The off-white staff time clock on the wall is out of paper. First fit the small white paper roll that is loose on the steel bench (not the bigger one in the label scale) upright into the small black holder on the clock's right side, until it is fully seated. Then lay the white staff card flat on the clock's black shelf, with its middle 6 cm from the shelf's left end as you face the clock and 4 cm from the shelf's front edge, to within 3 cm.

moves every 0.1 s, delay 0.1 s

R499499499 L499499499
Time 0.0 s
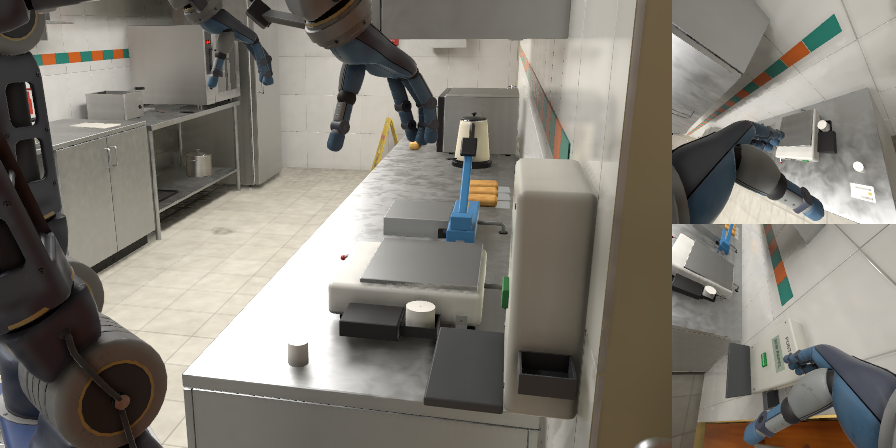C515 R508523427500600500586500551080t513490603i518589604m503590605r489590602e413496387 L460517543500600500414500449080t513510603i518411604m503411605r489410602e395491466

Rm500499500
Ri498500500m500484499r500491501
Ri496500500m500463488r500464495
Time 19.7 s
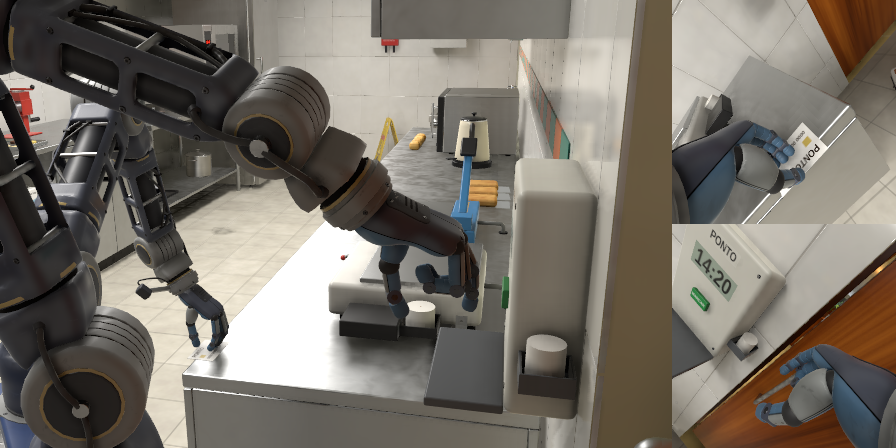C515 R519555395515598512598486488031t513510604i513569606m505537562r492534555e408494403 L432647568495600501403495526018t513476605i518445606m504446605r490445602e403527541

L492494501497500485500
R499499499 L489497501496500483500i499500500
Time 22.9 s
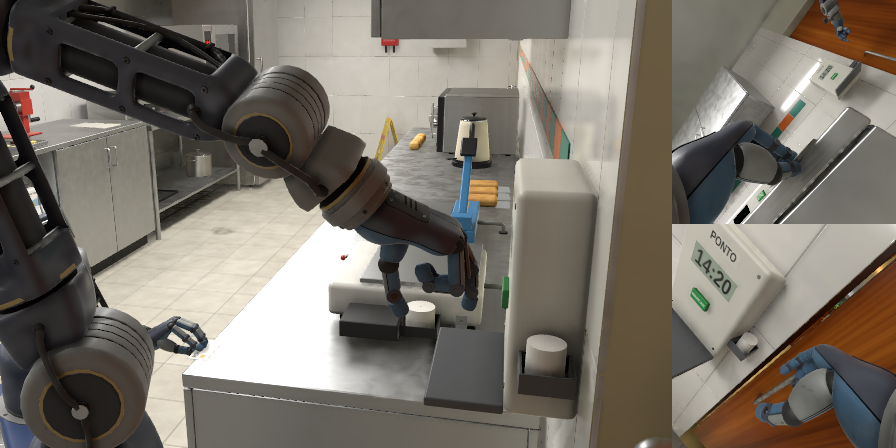C515 R519555395516598512598486488031t513510604i513569606m505537562r492534555e408495403 L429650568590537476464593510000t513467604i518457606m504455605r489458604e365585552

L500501499500500500500t502482493i499510496m500504498r501505498
Li499510496
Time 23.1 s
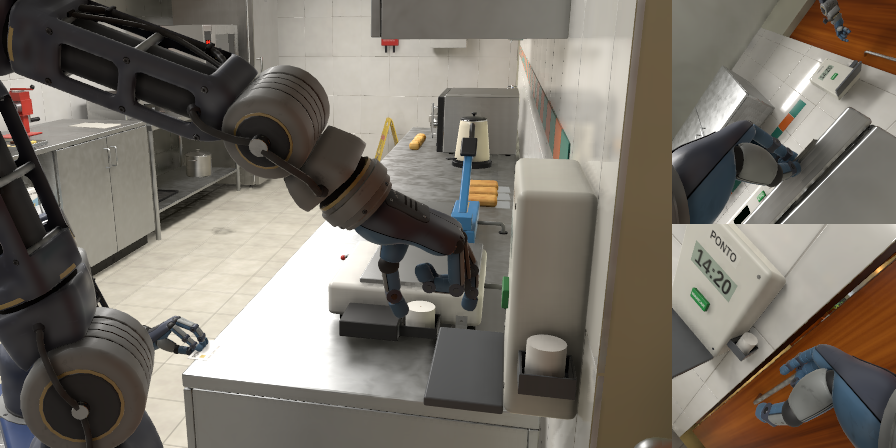C515 R519555395516598512598486488031t513510604i513569606m505537562r492534555e408495403 L429650568590537476464593510000t513467604i517457606m503456604r489458603e365585552

Li499511496r501504498
Lr501505498
Li499510496
hold
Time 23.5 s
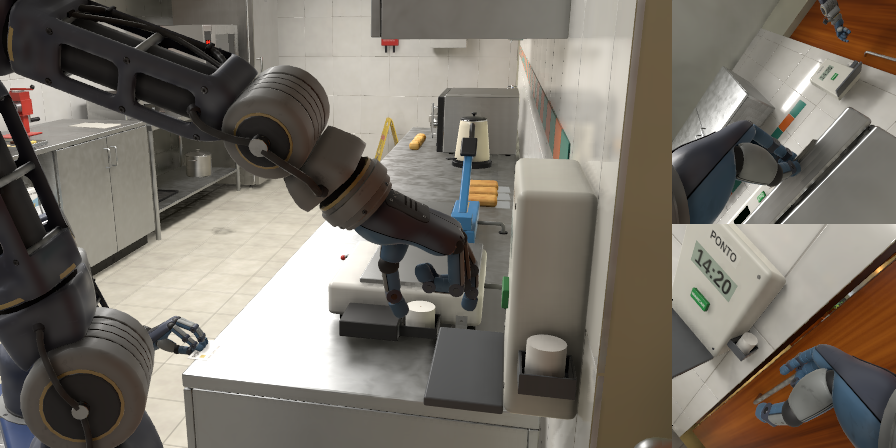C515 R519555395515598512598486488031t513510604i513569606m505537562r492534555e408495403 L429650568590537476464593510000t512467604i517457606m503457604r489458603e365585552

hold
L499489500e496492499
Re499499500 L499476500e494478498
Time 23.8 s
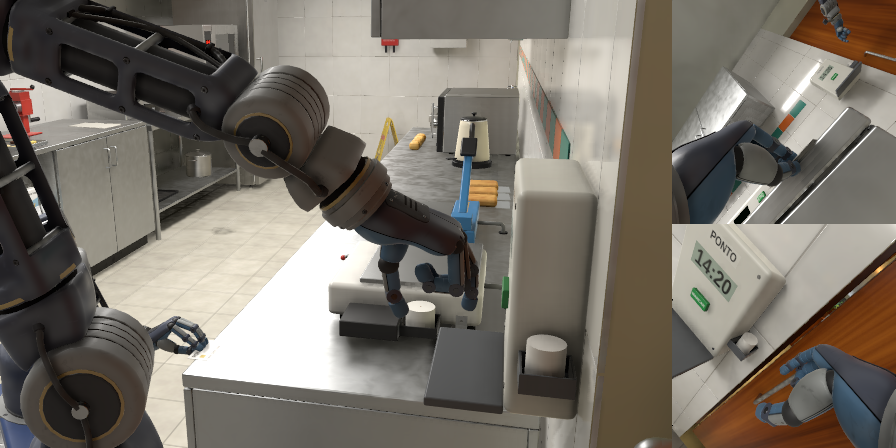C515 R519555395515598512598486488031t513510604i513569606m505537562r492534555e408495403 L429649568590537476464593510000t512466604i517457606m503457604r489459603e365584552

L499461500e495464497
L499452499e496456495
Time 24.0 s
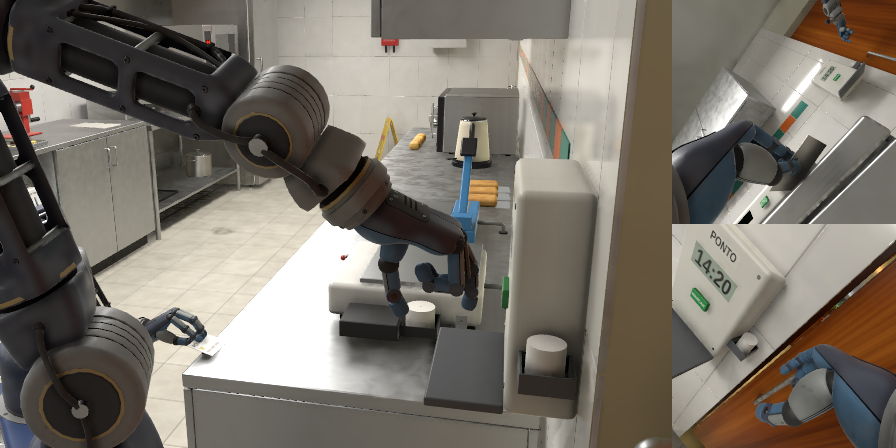C515 R519555395516598512598486488031t513510604i513569606m505537562r492534555e408495403 L429642568590537476464593510000t513465604i517456606m503457604r489460603e364576551

L501447499i500513495e497451492
L505446498e499452490
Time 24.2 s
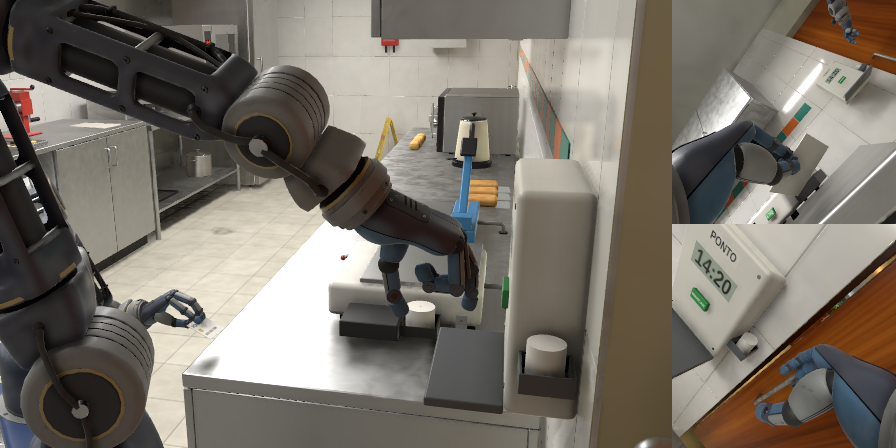C515 R519555395515598512598486488031t513510604i513569606m505537562r492534555e408495403 L429630568590538476463593510000t513465604i518456606m503457604r489460603e363566550

L513448495
L522452493
